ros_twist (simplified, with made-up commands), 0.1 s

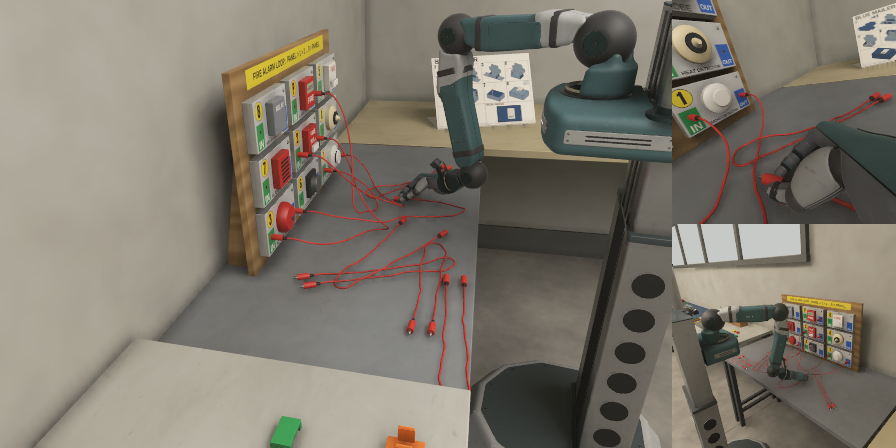R 513 -146 812, 76 29 -58, 34 -94 -2, 1, tips 16 36 124, 16 59 126, 6 44 69. Base. Camera 155 1236 1442, 34 -83 -45, -93 -36 -4

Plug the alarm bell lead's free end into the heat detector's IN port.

twist: {linear: {x: -0.003, y: -0.001, z: 0.042}, angular: {x: 0.00, y: 0.00, z: 0.00}}
gripper: {position: 0.000}
thumb: {thumb_x: 0.000, thumb_y: 0.000, thumb_z: 0.000}
index: {index_x: 0.000, index_y: 0.000, index_z: 0.000}
middle: {middle_x: 0.000, middle_y: 0.001, middle_z: -0.010}
cmd_vel: {linear: {x: 0.000, y: 0.000}, angular: {z: 0.00}}
